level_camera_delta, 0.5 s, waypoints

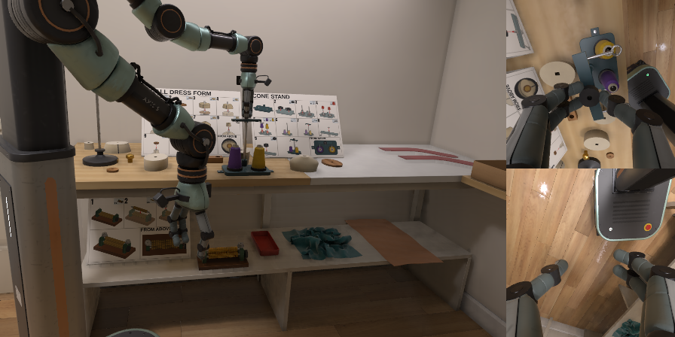R -113 384 737, 0 100 0, -68 0 73, 59, tips 0 -39 145, 12 38 146, -12 38 146. L -13 178 1375, 1 100 0, -2 0 -100, 19, tips 0 19 145, 12 -17 147, -12 -17 146. Base. Camera 1151, 2 27 96, 100 -6 0

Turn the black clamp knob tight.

R500500500500500500501t500500500i500500500m500500500 L497500500500625501485t500490496i500508498m500506498 B500500500
